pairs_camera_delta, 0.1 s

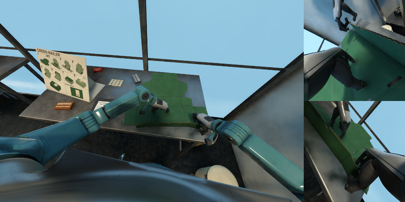R 259 143 584, -1 56 83, -25 -80 54, 29, tips 16 16 107, 16 77 108, 6 44 75. L 58 70 673, 1 48 88, -100 -1 1, 49, tips 15 -2 124, 15 -89 126, 6 -44 74. Base. Head 11 53. Camera 596, 0 -60 -80

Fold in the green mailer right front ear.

R: position x=+1 y=-9 z=+14 rotation rx=-0.5 ry=-0.5 rz=-0.6 thumb thumb_x=+0 thumb_y=+0 thumb_z=+0 index index_x=+0 index_y=+0 index_z=-1 middle middle_x=-1 middle_y=+0 middle_z=-1 | L: position x=-2 y=+8 z=+12 rotation rx=-0.3 ry=-0.6 rz=+0.5 grip=-1 thumb thumb_x=+0 thumb_y=-4 thumb_z=+0 index index_x=+1 index_y=-7 index_z=-1 middle middle_x=+0 middle_y=+0 middle_z=+0 | base forward=+0 left=+0 turn_left=+0.0
